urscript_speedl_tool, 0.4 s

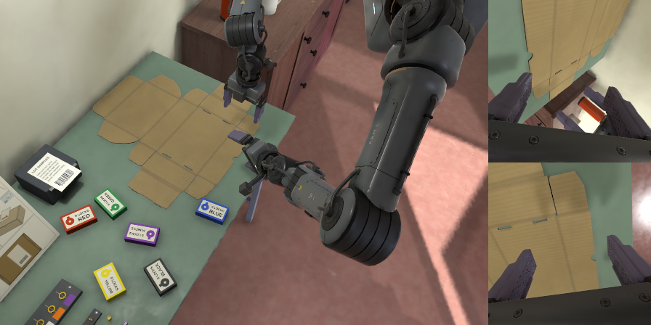R 95 927 835, -1 100 0, 86 1 -52, 94. L 93 909 675, -43 57 70, -53 -79 32, 94. Base. Camera 1830, 9 82 57, 99 -11 0

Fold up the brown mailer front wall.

speedl(in_tool([-0.011, 0.012, 0.116, 0.00, 0.00, -0.02]), a=5) # right
rq_move(22) # right
speedl(in_tool([0.031, -0.101, 0.050, -0.01, 0.03, -0.02]), a=5) # left
rq_move(119) # left
set_base([0.000, 0.000, 0.000])
